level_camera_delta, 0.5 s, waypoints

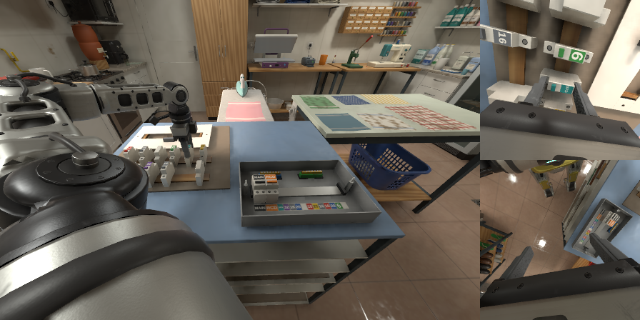R 206 -16 43, 0 100 0, -67 0 74, 110. L -198 359 508, 0 100 0, -5 0 100, 51. Base. Head 48 39. Camera 427, 0 63 78, 100 0 0

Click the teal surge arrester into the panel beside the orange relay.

R500500500 L500460500500501500482 B500500500 E500499
